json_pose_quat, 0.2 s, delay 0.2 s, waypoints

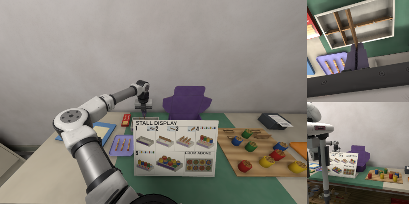R 790 65 987, -1 0 -100, 2 -100 0, 2. Base. Camera 258 0 1483, 81 0 -58, 0 -100 0
{"arm": {"position": [0.790, 0.065, 0.987], "rotation": [0.002, -1.000, -0.009, 0.003], "gripper": 0.002}, "base": [0.000, 0.000, 0.000]}

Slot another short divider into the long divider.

{"arm": {"position": [0.789, 0.063, 0.961], "rotation": [0.002, -1.000, -0.010, 0.003], "gripper": 0.000}}
